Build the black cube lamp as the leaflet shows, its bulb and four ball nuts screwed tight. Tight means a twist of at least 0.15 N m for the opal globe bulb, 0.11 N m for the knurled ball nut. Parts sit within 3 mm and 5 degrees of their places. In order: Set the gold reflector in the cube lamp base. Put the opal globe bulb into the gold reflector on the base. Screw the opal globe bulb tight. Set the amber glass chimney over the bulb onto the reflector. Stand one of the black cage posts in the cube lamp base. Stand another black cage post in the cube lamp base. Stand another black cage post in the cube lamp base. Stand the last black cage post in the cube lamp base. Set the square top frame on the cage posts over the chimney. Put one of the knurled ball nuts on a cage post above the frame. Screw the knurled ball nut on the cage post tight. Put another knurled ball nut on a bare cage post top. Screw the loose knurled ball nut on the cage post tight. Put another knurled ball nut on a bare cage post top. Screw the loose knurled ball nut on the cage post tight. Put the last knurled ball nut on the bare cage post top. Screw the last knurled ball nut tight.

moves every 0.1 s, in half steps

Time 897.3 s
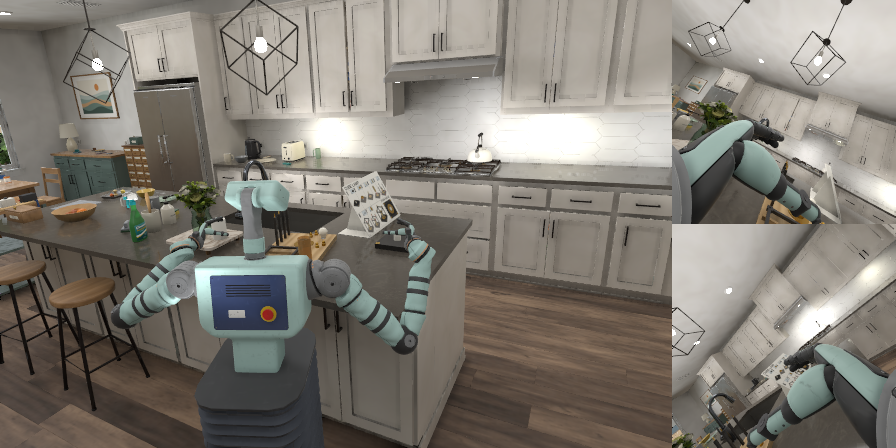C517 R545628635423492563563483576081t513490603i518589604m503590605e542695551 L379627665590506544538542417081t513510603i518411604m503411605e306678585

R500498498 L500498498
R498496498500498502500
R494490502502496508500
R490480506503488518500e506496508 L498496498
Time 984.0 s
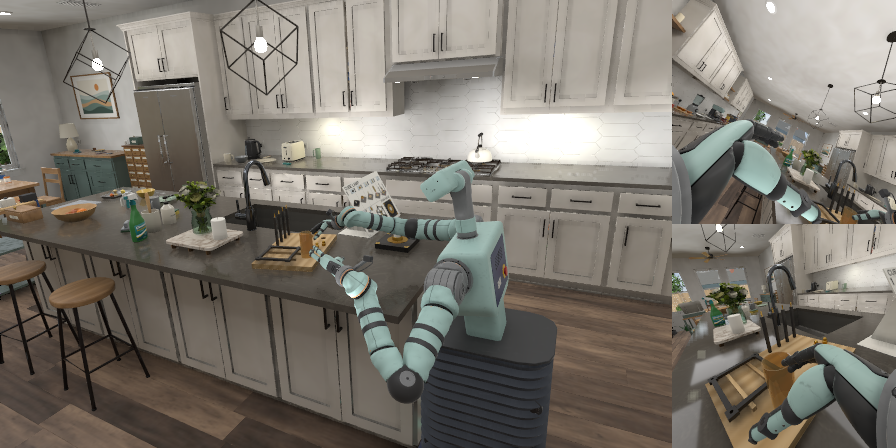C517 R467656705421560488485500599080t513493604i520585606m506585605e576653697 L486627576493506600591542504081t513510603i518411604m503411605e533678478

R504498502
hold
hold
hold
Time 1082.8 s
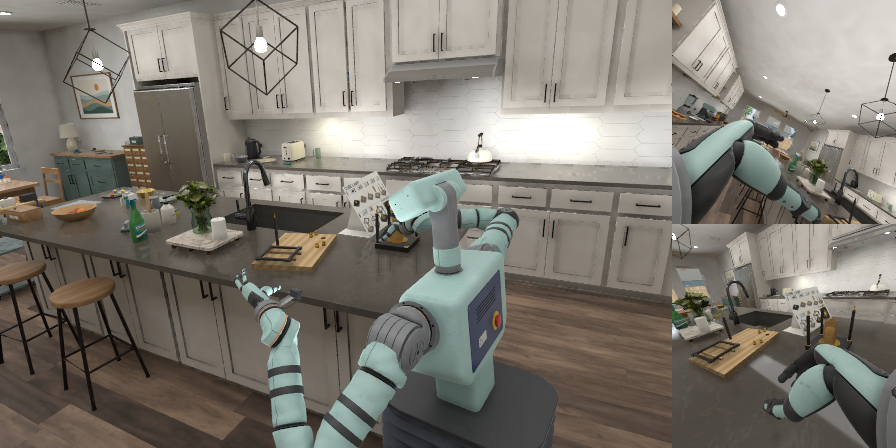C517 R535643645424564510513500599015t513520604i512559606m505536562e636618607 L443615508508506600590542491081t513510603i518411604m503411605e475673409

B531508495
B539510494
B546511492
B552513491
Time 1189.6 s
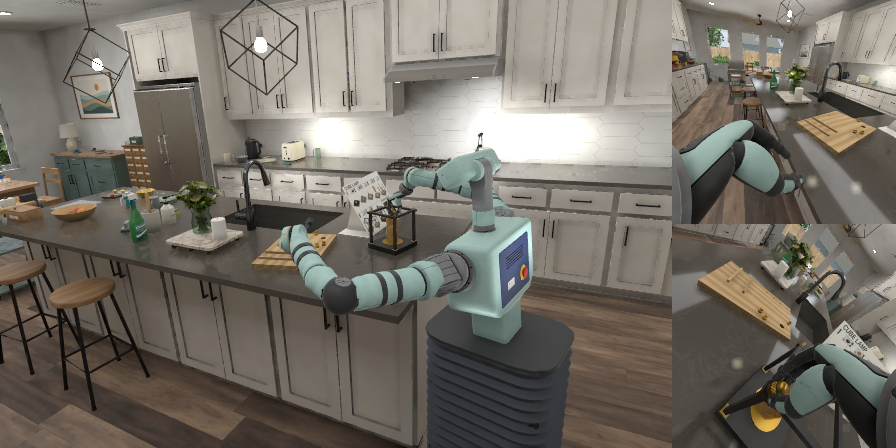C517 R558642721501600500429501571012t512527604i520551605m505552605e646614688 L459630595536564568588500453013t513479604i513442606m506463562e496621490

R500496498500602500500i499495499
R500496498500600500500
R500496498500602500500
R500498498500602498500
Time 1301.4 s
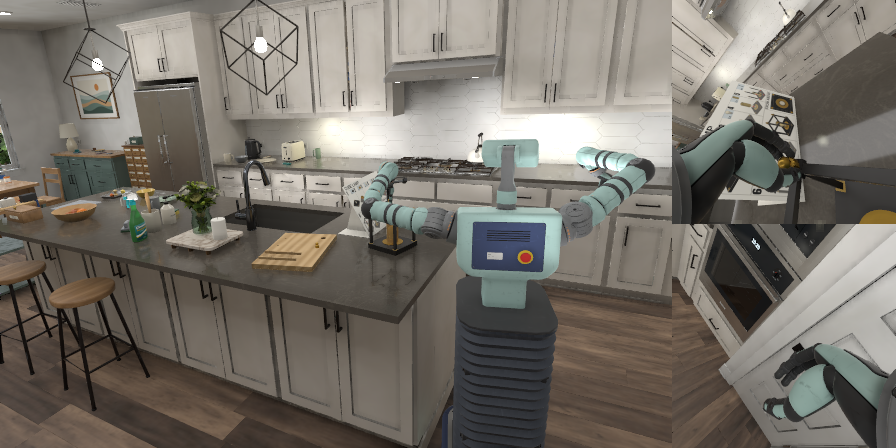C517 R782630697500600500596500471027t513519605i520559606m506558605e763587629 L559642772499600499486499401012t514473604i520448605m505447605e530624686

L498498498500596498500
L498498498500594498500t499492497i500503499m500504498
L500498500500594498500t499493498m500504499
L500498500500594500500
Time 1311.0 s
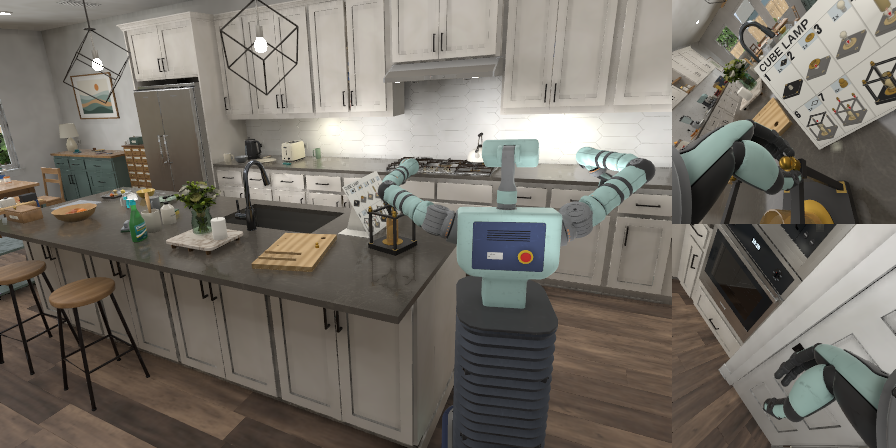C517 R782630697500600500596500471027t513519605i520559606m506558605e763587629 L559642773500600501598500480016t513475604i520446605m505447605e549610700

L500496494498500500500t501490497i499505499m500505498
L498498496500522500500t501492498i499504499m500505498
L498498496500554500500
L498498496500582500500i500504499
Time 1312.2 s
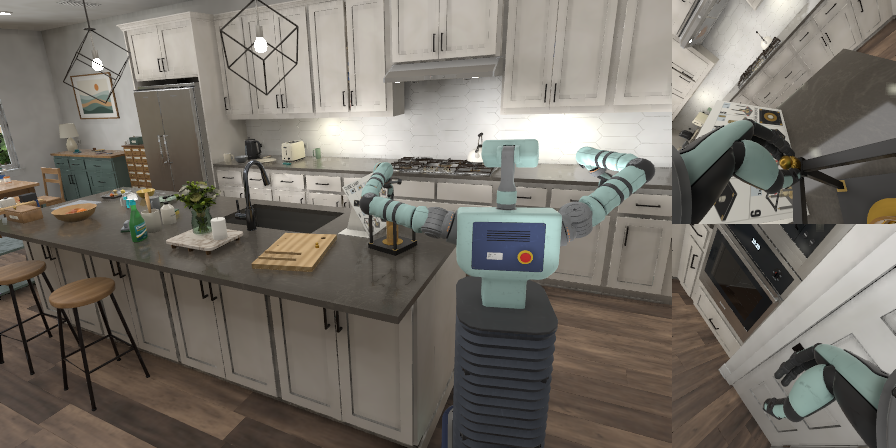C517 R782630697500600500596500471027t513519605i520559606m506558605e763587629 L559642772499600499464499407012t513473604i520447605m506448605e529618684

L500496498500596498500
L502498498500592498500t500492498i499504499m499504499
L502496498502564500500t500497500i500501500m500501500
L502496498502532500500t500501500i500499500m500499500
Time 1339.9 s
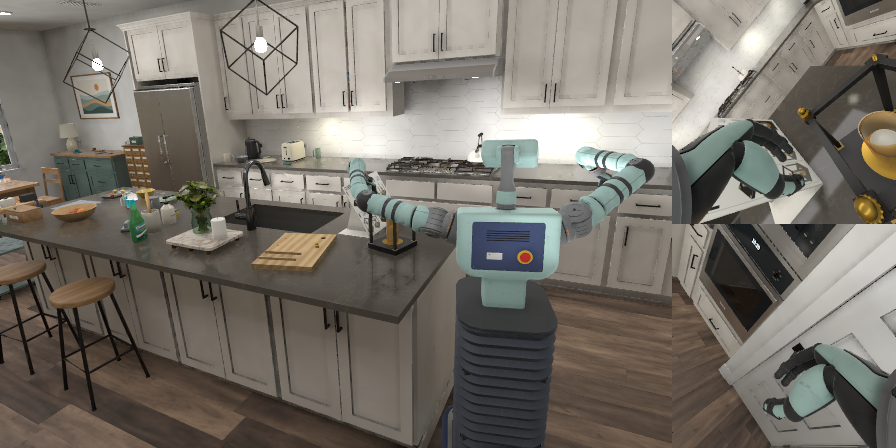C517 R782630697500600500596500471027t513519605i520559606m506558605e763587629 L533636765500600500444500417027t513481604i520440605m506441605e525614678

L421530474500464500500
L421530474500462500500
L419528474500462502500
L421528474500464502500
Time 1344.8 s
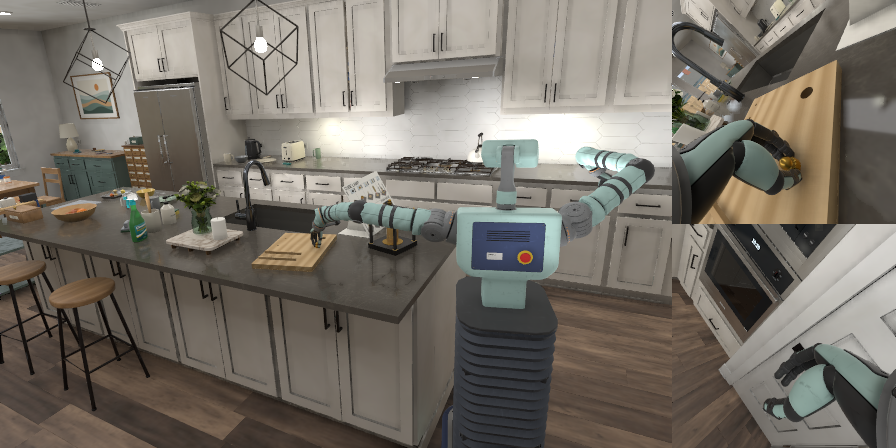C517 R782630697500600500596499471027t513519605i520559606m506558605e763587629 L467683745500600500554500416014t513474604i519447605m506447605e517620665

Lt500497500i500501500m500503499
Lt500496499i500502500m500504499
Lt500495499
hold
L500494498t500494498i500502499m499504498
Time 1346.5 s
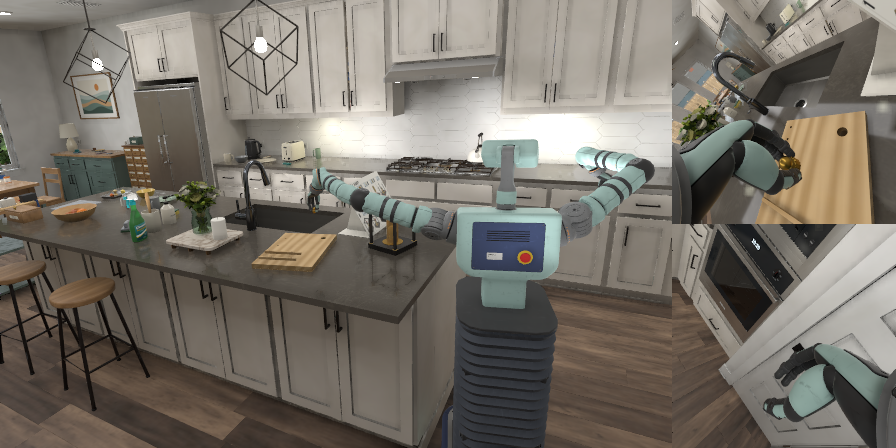C517 R782630697501600500596499471027t513519605i520559606m506558605e763587629 L467636745500600500557500418013t513474604i520448605m505448605e519608666

L548418498500498500500t500491497i499504499
L578444498500496500500
L598470496
L606490497500498500500
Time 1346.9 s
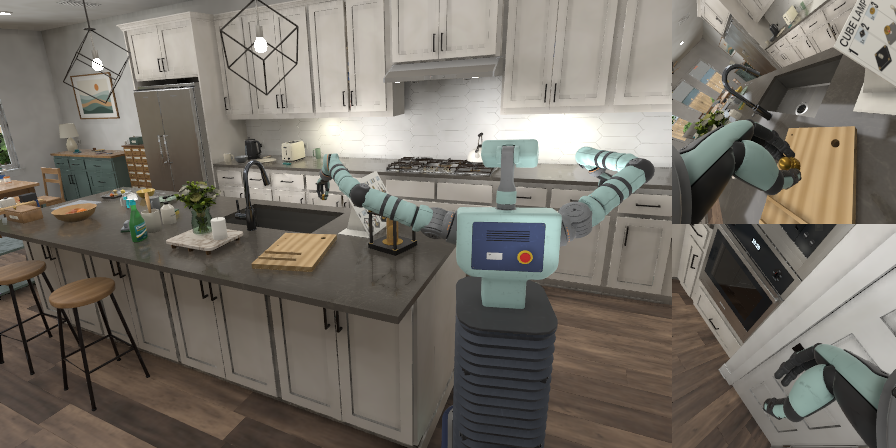C517 R782630697500600500596499471027t513519605i520559606m506558605e763587629 L482624745500600500559500419013t513473604i519448605m505448605e519602659

L610498497
L610500499500498498500
L608500501
L608500501500498496500
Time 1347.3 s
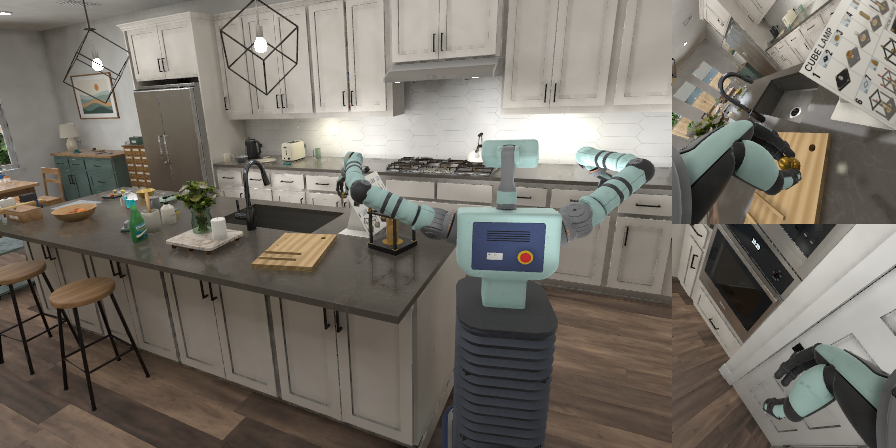C517 R782630697500600500596499471027t513519605i520559606m506558605e763587629 L505623745499600500560501420013t513473604i519448605m505448605e519597654

L610500499
L610502497498498498500
L608502497
L608500499
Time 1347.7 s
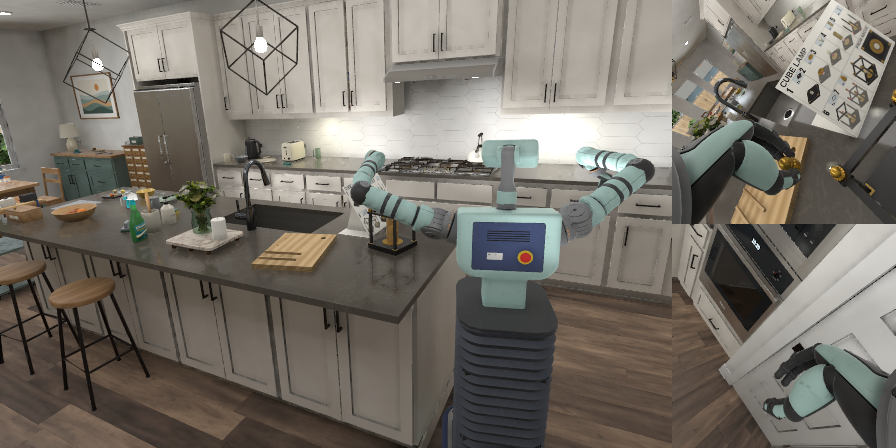C517 R782630697500600500596499471027t513519605i520559606m506558605e763587629 L528623746499600500562501422013t513473604i519448605m505448605e519600659

L610500499500498498500e511530559
L610502499
L610500499498498498500
L608500499
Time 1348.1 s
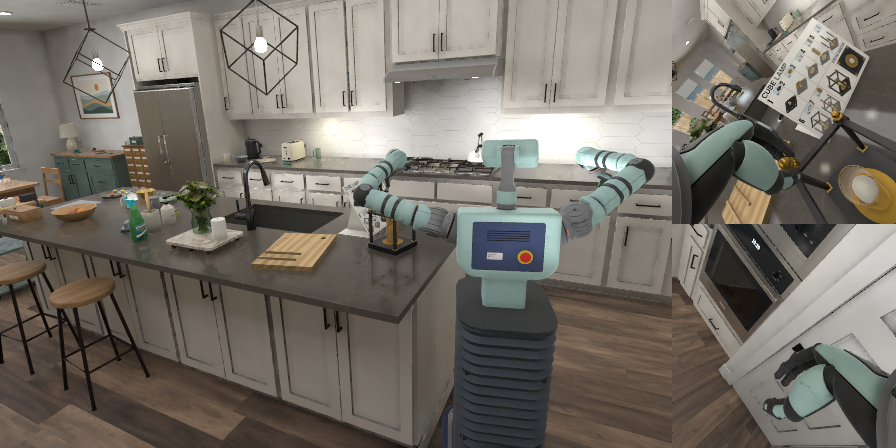C517 R782630697500600500596499471027t513519605i520559606m506558605e763587629 L552624746500600501563501423013t513473604i519448605m505448605e523606672

L606498499498498500500
L606498499500498500500
L606498499e554476554
L598504496500498498500e554466544
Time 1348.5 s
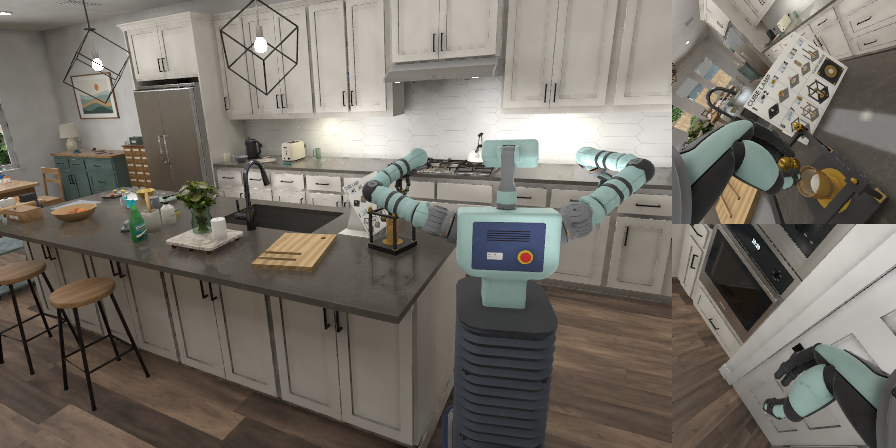C517 R782630697500600500596499471027t513519605i520559606m506558605e763587629 L575624747499600500564501423013t513473604i519448605m505448605e533604686

L566526497e537478528
L532548497500498500500e511502513
L508548496e502516508
L500536498t500493499i500502500e496518504
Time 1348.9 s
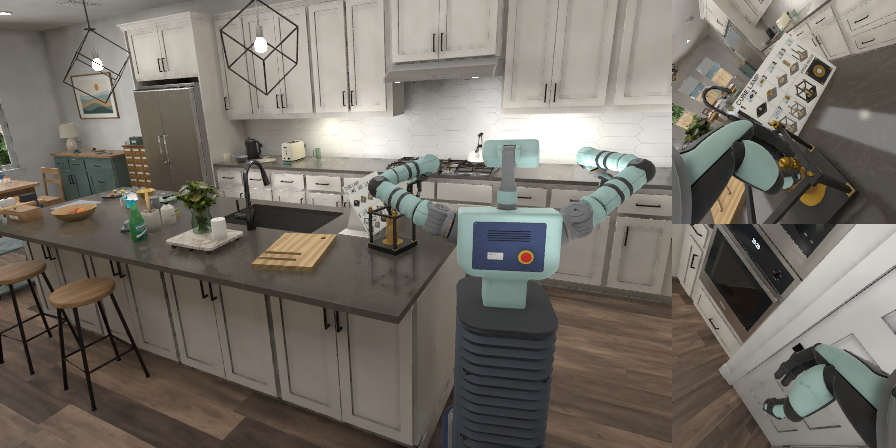C517 R782630697500600500596500471027t513519605i520559606m506558605e764587629 L585632746499600500566501425013t513473604i519448605m505448605e538603689

L496518498500500498500t500494499m500505498e498510502
hold
hold
Li500501499
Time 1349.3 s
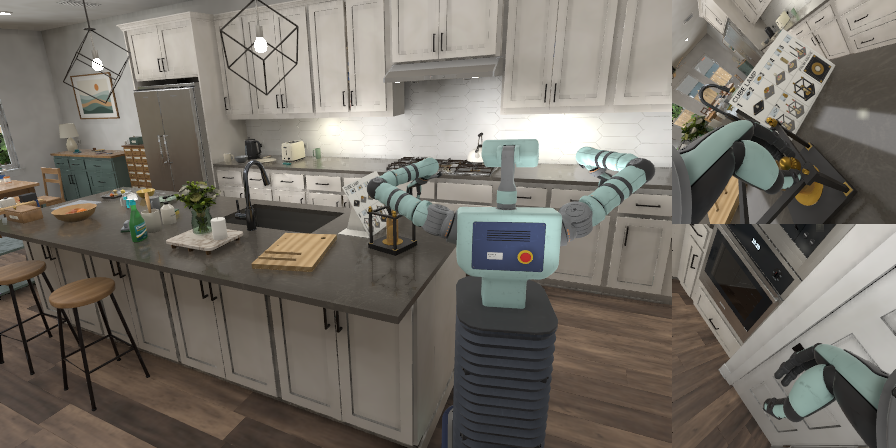C517 R782630697500600500596500471027t513519605i520559606m506558605e763587629 L585635746500600500566500425013t513474604i520448605m505448605e537604689

Lt500494498
hold
hold
hold
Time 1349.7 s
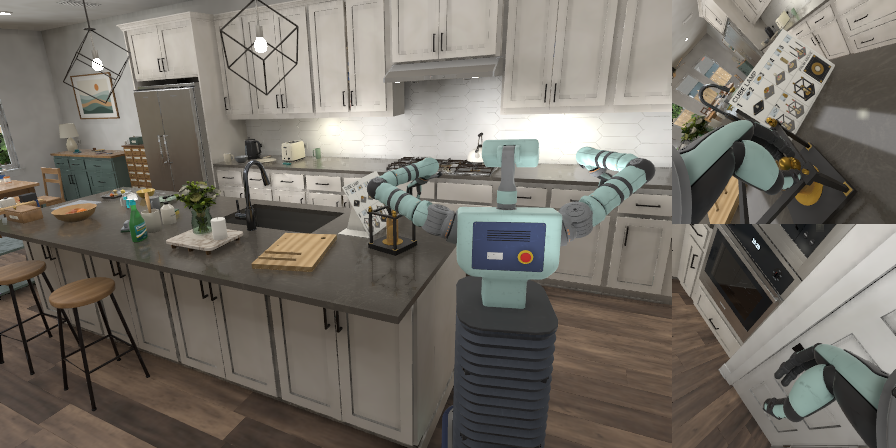C517 R782630697500600500596500471027t513519605i520559606m506558605e763587629 L585635747500600500566500425013t513474604i520448604m505448605e537604689

Lt500493498i499502500
hold
hold
Lt500492498
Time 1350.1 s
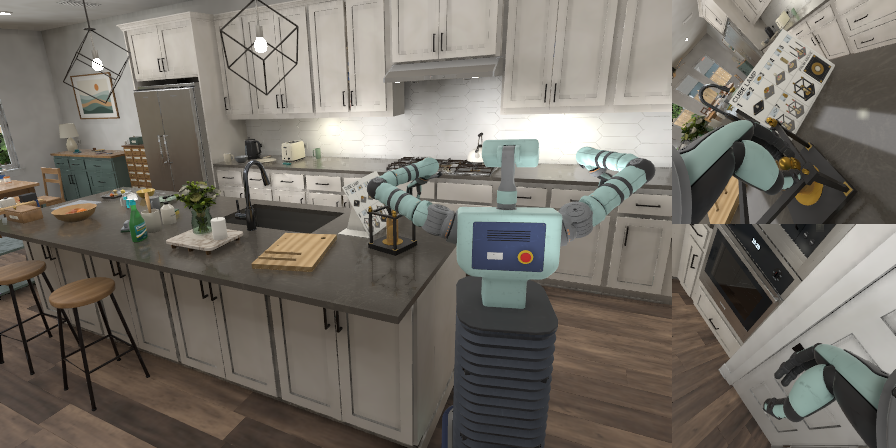C517 R782630697500600500596500471027t513519605i520559606m506558605e763587629 L585635746500600500566500425013t513474604i519448605m505448605e537604689

L498498498
hold
L498498498
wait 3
L500500498
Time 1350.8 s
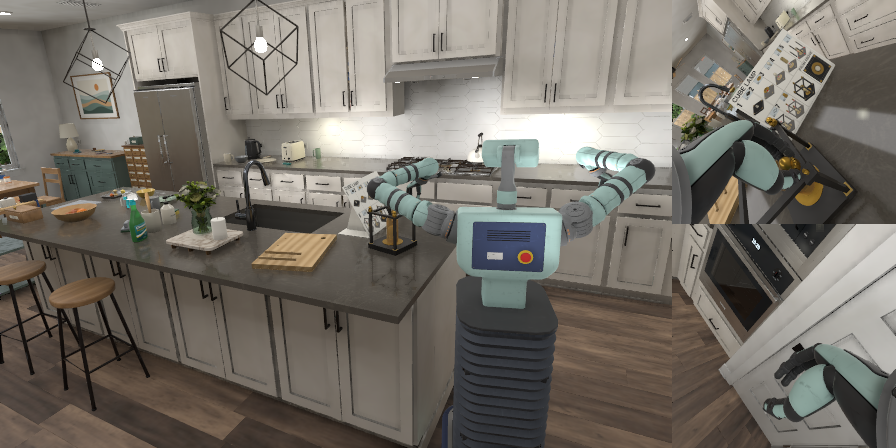C517 R782630697500600500596500471027t513519605i520559606m506558605e763587629 L584635747500600500566500425013t513474604i519448605m505448605e537604689

L500504498
L500508498
L500508498
L498506498
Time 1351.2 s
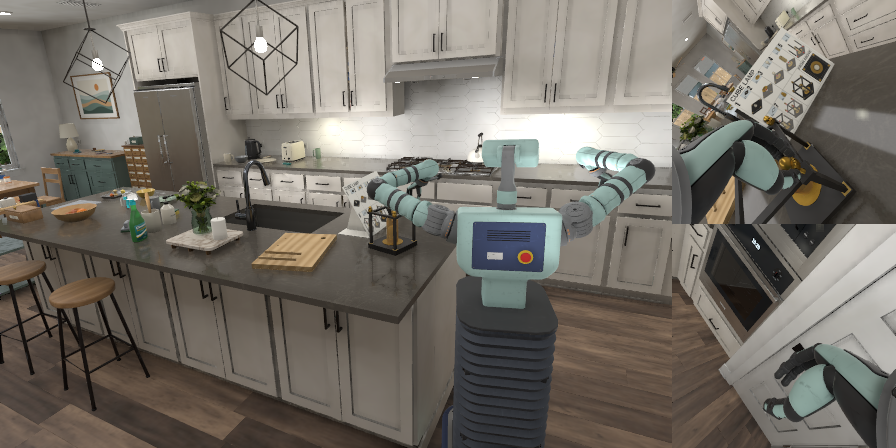C517 R782630697500600500596500471027t513519605i520559606m506558605e763587629 L585638747500600500566500425013t513474604i519448605m505448605e537605689

L498506498
L500506498
L500506496
L500508496
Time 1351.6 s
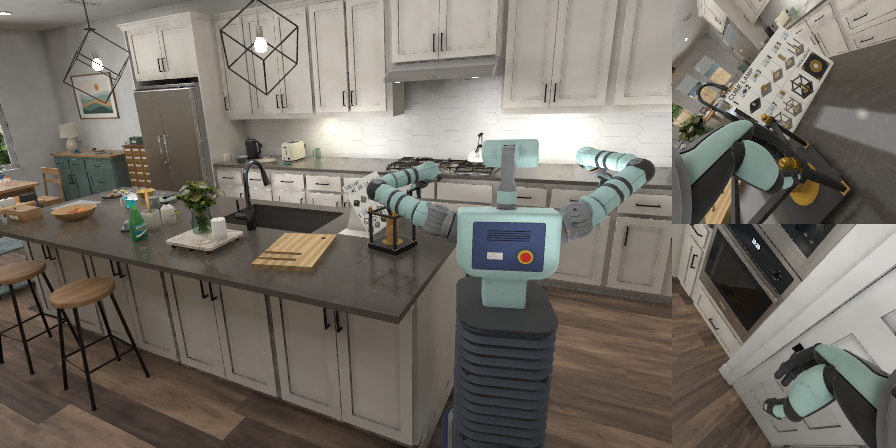C517 R782630697500600500596500471027t513519605i520559606m506558605e763587629 L584640747500600500566500425013t513474604i519448605m505448605e536606689

L498508498
L498506498
L498506498
hold
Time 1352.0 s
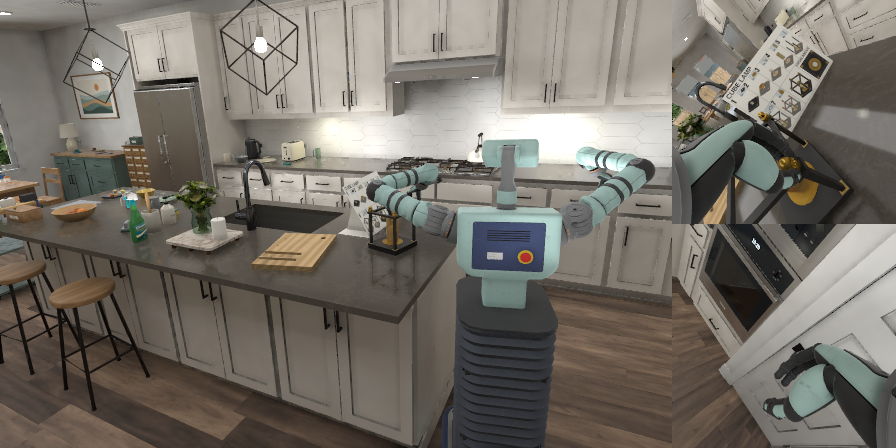C517 R782630697500600500596500471027t513519605i520559606m506558605e763587629 L584642747500600500566500425013t513474604i519448605m505448605e536606689

L500498498
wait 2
L500498498500510500500
L500498498500526500500t500491498i500503499m500506498
L498498496500556500500
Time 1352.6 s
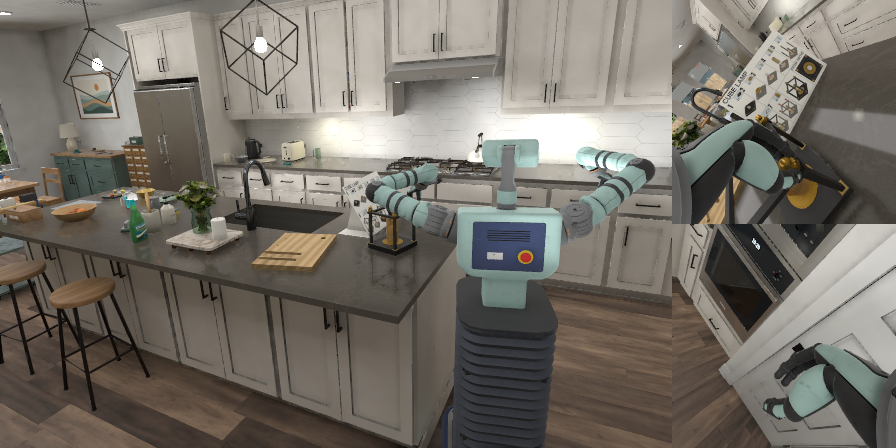C517 R782630697500600500596500471027t513519605i520559606m506558605e763587629 L585642747500600500558500419013t513474604i519448605m505448605e535608688

L498498496498582498500t500492498
L496498498500592498500
L498498498502596500500t500491497
L498498498500596500500t499491497
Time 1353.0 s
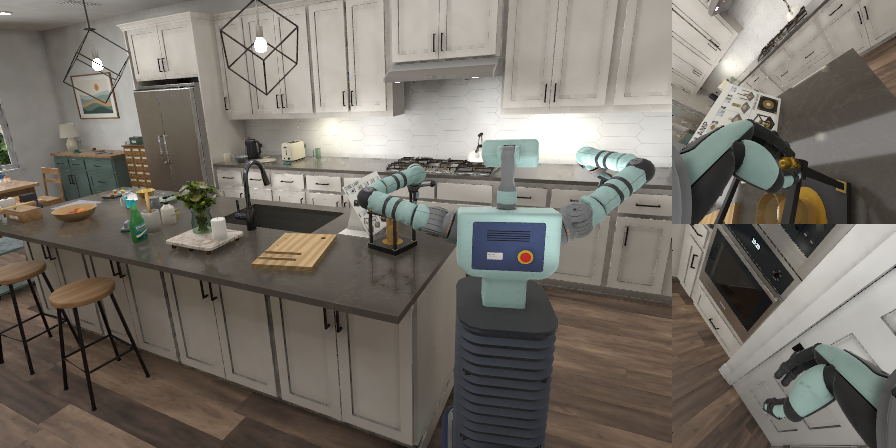C517 R782630697500600500596500471027t513519605i520559606m506558605e763587629 L584642746499600499496499400013t514474604i520448605m505448605e525611678

L498498498500596498500
L498498500500596498500
L498498500500594498500i499504499
L500498500500594498500
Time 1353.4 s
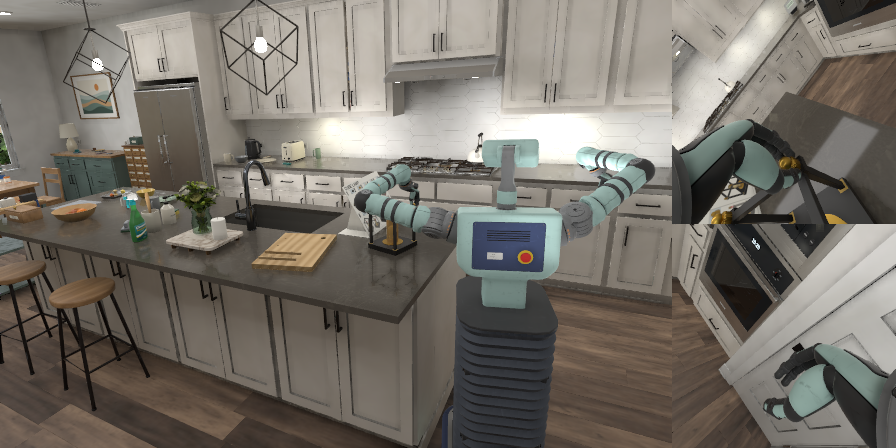C517 R782630697500600500596500471027t513519605i520559606m506558605e763587629 L584642747499600500431499427013t514474604i520448605m505448605e523613675

L500498498500596498500t499490497m500507497
L500498498500596498500
L500498498500590500500t499492498i500503499m500505498
L500498498500562500500t500497500i500501500m500502500
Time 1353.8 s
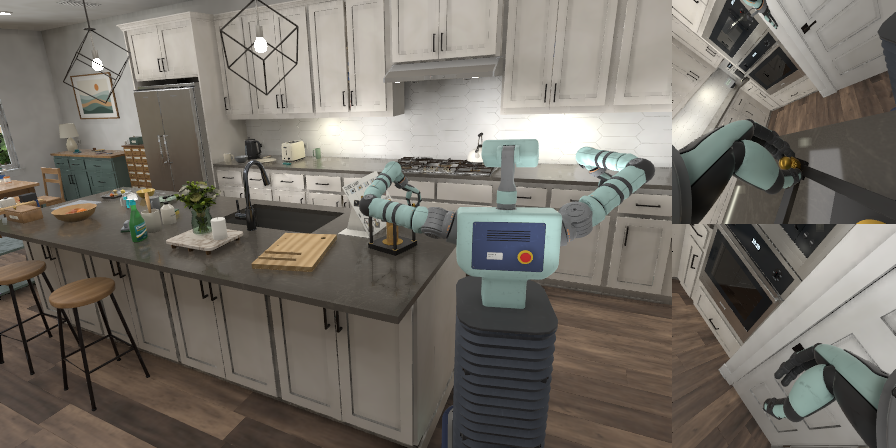C517 R782630697500600500596500471027t513519605i520559606m506558605e763587629 L584642747500600501401500489013t514474604i519448605m506448605e529620685

L502498498498530502500t500501500i500499500m500499500
L500498498498502502500t500501500i500498500m500498500
L500498496500476500500t499502500i500498500m500498500
L498498496500442500500t499502500i500497500m500497500
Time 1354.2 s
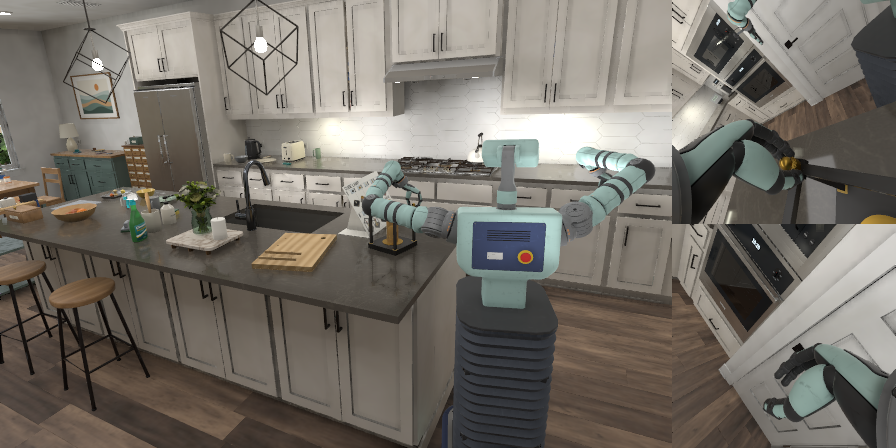C517 R782630697500600500596500471027t513519605i520559606m506558605e763587629 L584642747500600500400500494017t514476605i520447605m506447605e530621686

L498496496500412500500t500503500i500497500m500497500
L500496496500400500500t500502500
L500496496500396500500i500498500m500497500
L502496498502396500500t499501500
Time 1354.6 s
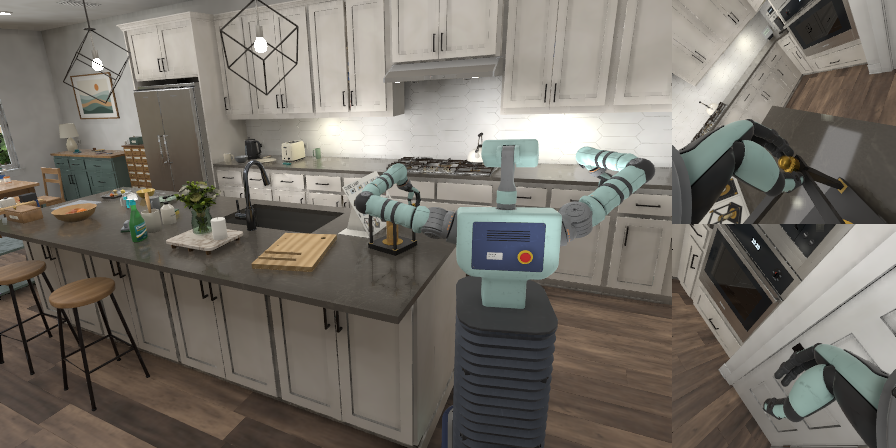C517 R782630697500600500596500471027t513519605i520559606m506558605e763587629 L584642747499600499429499430022t514478605i520444605m506444605e523613675

L502496498502398500500i500499500
L502496498502396498500i500499500
L500496498502396500500
L500496498502396500500
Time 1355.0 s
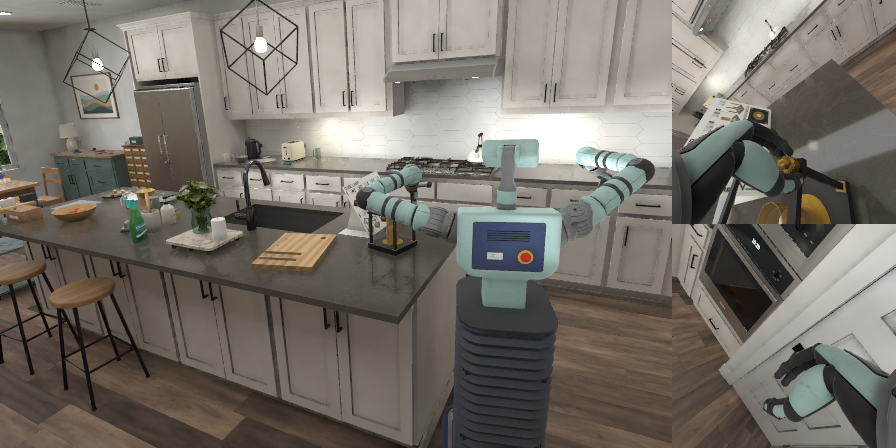C517 R782630697500600500596500471027t513519605i520559606m506558605e763587629 L584642746500600499499499400024t513479605i520442605m506442605e525610678

L500496498502396502500t500497500i500502500m499503500
L502496498500396502500t500495500i500504500m499506500
L502494500500402502500t500495500
L500492500502434504500i500504500
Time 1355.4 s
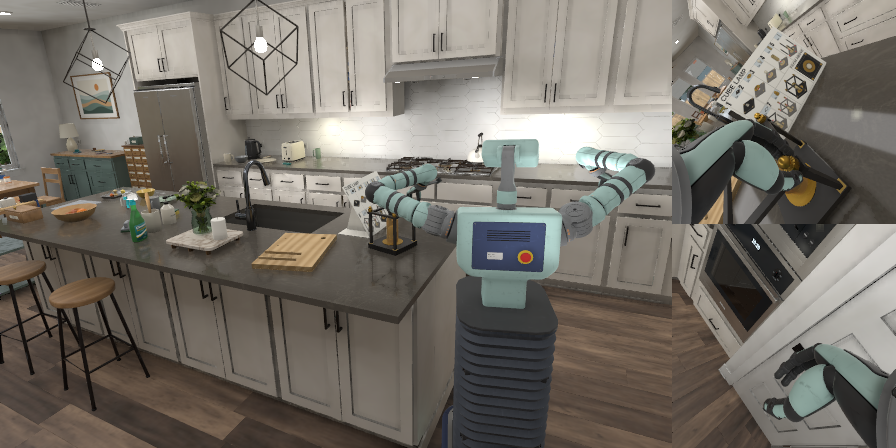C517 R782630697500600500596499471027t513519605i520559606m506558605e763587629 L584642747502600499568498427017t513475605i520445605m505446606e537607690

L500494498502470504500t500497499i500501500m500502499
L498496496500498502500t500493498i500502499m500504498e506486500
L498496496500522500500t501489496i500503499m500506497
L498498496500556500500
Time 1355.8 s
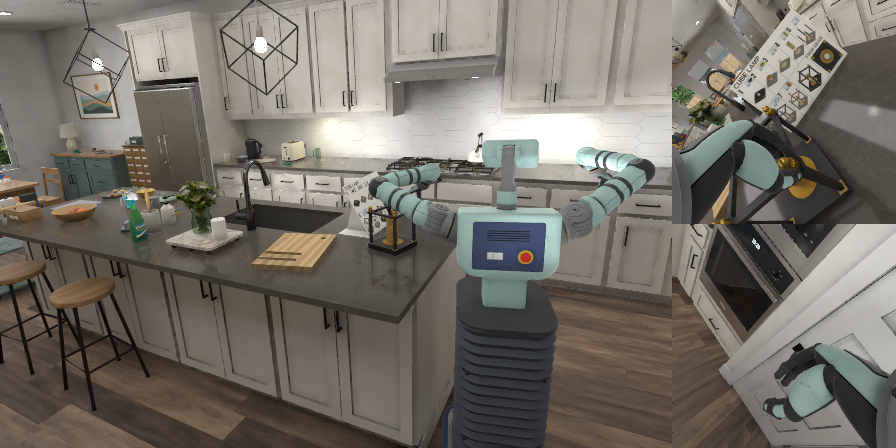C517 R782630697500600500596500471027t513519605i520559606m506558605e764587629 L585642747500600500572500431013t513473604i520447605m505447605e538604690

L498498496500584500500t500490497i499504499m500507497
L496496498500596500500
L496496498500598500500
L498496498500598498500
